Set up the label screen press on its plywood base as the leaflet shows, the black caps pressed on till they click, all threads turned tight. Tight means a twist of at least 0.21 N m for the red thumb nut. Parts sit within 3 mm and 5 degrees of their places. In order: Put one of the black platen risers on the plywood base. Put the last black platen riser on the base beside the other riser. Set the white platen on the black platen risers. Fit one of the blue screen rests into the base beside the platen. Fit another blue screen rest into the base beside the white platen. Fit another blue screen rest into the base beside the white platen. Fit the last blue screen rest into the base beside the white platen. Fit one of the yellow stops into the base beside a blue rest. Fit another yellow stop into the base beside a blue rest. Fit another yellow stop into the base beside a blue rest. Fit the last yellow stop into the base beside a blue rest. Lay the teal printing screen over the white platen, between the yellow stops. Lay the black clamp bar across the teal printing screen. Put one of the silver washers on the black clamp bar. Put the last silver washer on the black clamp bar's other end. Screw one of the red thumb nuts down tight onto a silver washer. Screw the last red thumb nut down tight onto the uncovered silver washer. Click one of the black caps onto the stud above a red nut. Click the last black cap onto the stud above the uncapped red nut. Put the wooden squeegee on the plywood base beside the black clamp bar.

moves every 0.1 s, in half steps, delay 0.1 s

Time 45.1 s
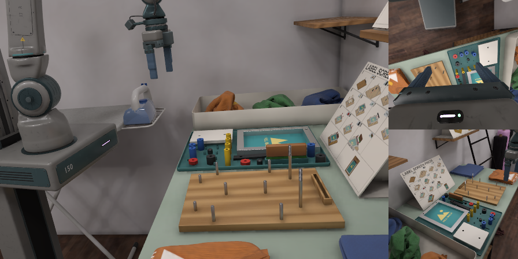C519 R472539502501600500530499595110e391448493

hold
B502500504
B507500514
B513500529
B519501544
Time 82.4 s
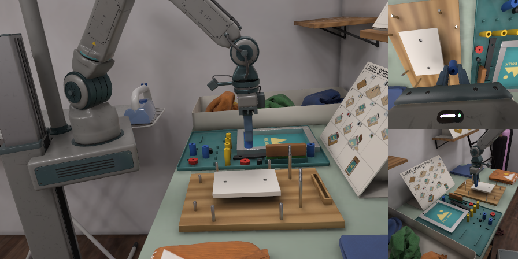C519 R531582458500600501511499599021e465466471

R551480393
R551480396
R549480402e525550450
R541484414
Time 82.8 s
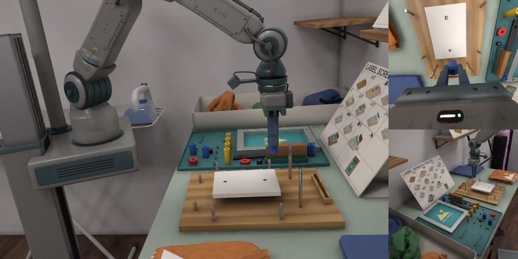C519 R542577435500600500510500599021e470475461

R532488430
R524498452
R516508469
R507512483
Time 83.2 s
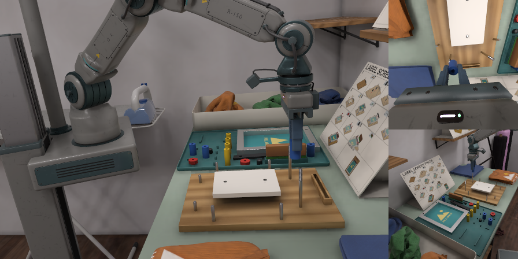C519 R550575419501600500510500599021e475484454

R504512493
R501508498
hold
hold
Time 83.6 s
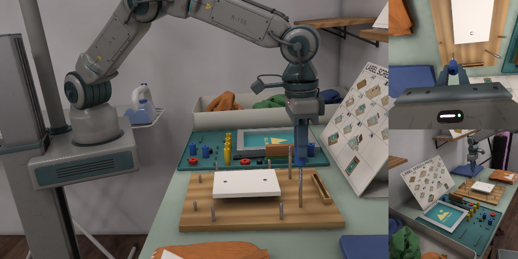C519 R551577417501600500510500599021e476487452

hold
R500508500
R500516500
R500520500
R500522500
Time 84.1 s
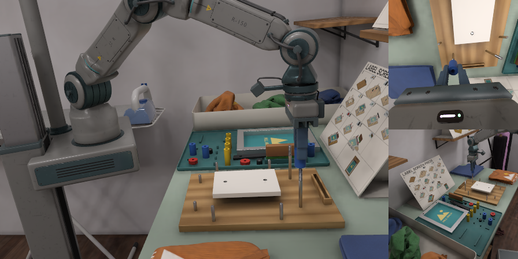C519 R551579417501600500510500599021e477487452

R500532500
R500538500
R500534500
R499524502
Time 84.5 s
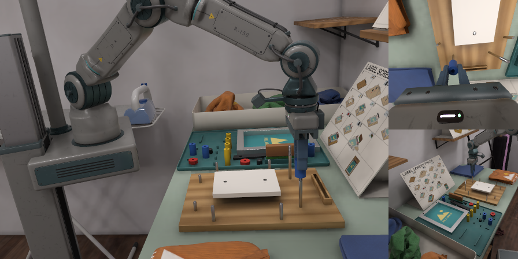C519 R551586417501600500510500599021e478490451

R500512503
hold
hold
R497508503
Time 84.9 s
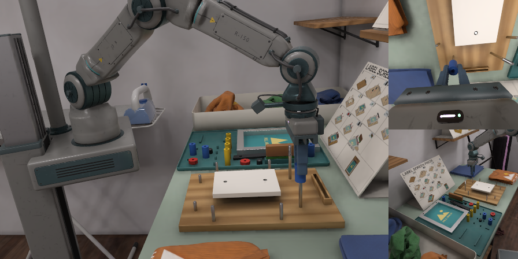C519 R551588417501600499510500599021e479491451

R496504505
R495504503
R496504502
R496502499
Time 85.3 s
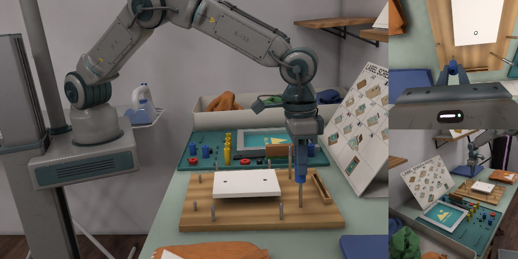C519 R551588417501600499510500599021e478490451

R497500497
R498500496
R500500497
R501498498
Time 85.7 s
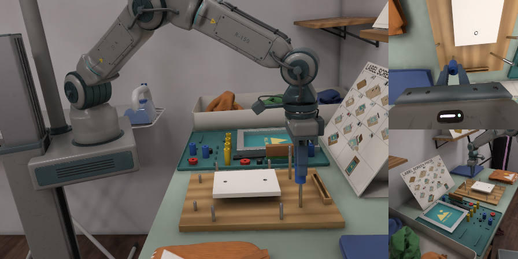C519 R551588417501600500510500599021e479491451

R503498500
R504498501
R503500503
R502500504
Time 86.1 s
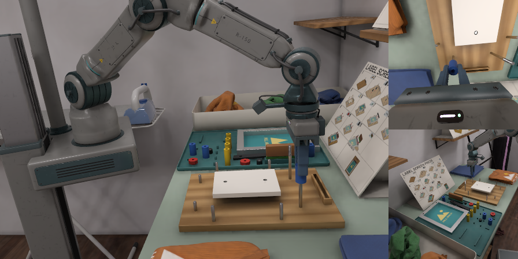C519 R551588417500600500510500599021e479492451

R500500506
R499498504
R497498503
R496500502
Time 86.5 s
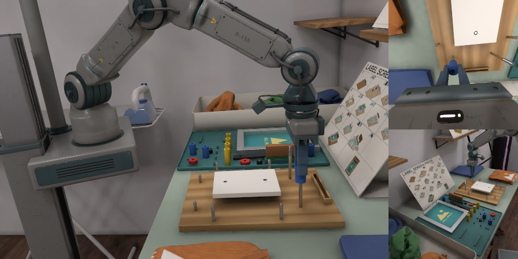C519 R551588417501600499510500599021e479491451

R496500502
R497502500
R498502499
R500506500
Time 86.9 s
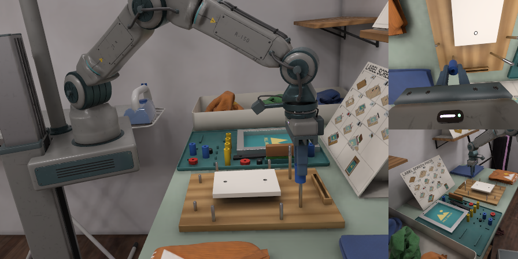C519 R551588417501600500510500599021e479491451

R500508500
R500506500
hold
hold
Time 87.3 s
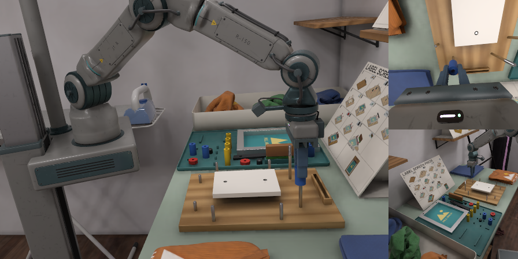C519 R551590417501600500510500599021e479492451

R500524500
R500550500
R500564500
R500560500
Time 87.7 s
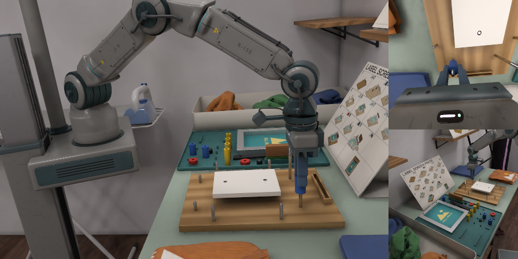C519 R551597417501600500510500599021e481494450

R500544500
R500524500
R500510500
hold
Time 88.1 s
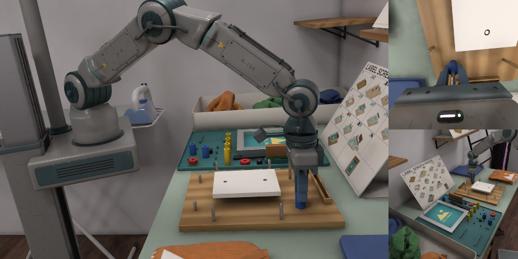C519 R551605417501600500510500599021e483499449

hold
R500500500500500500512
hold
R498498499
